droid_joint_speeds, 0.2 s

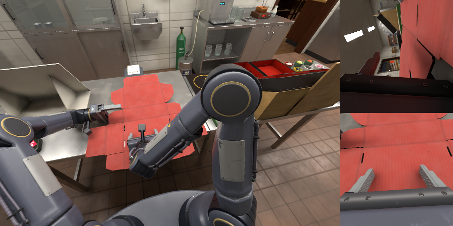R joints -40 37 17 129 -107 65 138, 414 18 22, 85 -1 -53, -1 -100 0, 100. L joints 15 51 0 77 64 90 124, 547 110 61, -2 -100 -1, 27 0 -96, 73. Torso joints 387. Base. Camera 48 -17 549, 65 -16 -74, -23 -97 0

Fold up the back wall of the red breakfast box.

[0.01, 0.08, -0.03, 0.02, -0.09, 0.02, 0.10, 0.09, 0.00, 0.01, 0.00, -0.01, 0.00, 0.00, 0.01, 0.35, -0.002, 0.000, 0.000, 0.00]
